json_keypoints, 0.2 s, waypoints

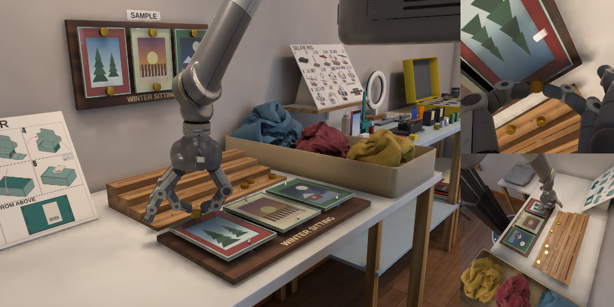R 509 5 57, 6 3 -100, 79 60 6, 17, tips 0 -23 158, 30 102 172, 0 18 160, -30 103 172. Camera 16 666 401, 50 -83 -25, -86 -51 -3
{"arm": {"points": [502.8, 1.0, 176.3, 494.7, -6.5, 55.4, 524.2, 15.9, 57.7], "thumb": [0.0, -22.6, 157.9], "index": [30.3, 102.2, 172.0], "middle": [0.0, 17.8, 160.2], "ring": [-30.3, 102.6, 172.2]}}

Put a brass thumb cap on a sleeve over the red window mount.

{"arm": {"points": [501.9, 0.3, 172.2, 499.7, -2.7, 51.7, 517.7, 10.9, 53.1], "thumb": [0.0, -19.8, 156.6], "index": [30.3, 102.3, 171.9], "middle": [0.0, 12.9, 158.0], "ring": [-30.3, 102.3, 172.4]}}
